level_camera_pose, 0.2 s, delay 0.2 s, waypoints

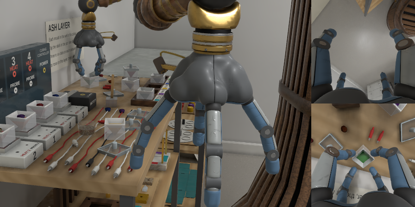R -280 327 1644, 0 100 0, -57 0 -82, 69, tips 0 -44 179, 44 0 179, 0 44 179, -44 0 179. L 86 259 569, 0 100 0, 2 0 100, 195, tips 0 110 179, 110 0 179, 0 -110 179, -110 0 179. Camera 399, 1 27 96, 100 -3 0
R430582661500600500443500418069t500500500i500500500m500500500r500500500 L522565392500600500502500600195t500500500i500500500m500500500r500500500

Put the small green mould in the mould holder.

R430588661500600499443500418058t500508500i491500500m500492500r509500500 L521565392500600500503500600195
